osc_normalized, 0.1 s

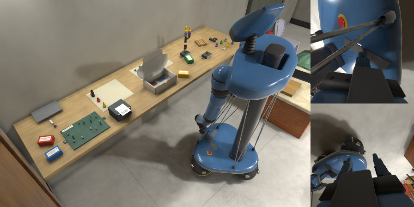R 274 -367 418, -35 12 -93, -34 -94 0, 62. L 158 33 311, -57 7 -82, 71 -46 -53, 2. Base. Camera -269 1313 2049, 45 -55 -70, -80 -60 -4

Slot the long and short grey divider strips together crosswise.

[0.000, 0.000, 0.000, 0.000, 0.000, 0.000, -0.33, 0.014, -0.014, 0.000, 0.000, 0.000, 0.000, 1.00, 0.000, 0.000, 0.000]
